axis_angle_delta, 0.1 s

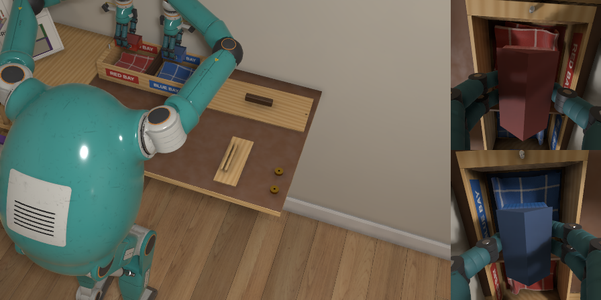R 567 -60 147, 0 0 -100, -100 0 0, 41, tips 0 -29 145, 12 29 146, -12 29 147. L 563 116 148, 0 0 -100, 100 1 0, 45, tips 0 31 145, 12 -31 147, -12 -31 147. Base. Camera -808 -678 1349, 63 19 -75, 33 -94 4

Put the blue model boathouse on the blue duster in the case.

right position: 0.0 0.0 -0.6; gripper: 2.6; thumb: 0.0 1.6 -0.5; index: 0.0 -1.2 -0.3; middle: 0.0 -1.4 -0.3
left position: 0.0 0.0 -0.6; gripper: 3.0; thumb: 0.0 -1.7 -0.5; index: 0.0 1.4 -0.3; middle: 0.0 1.4 -0.3
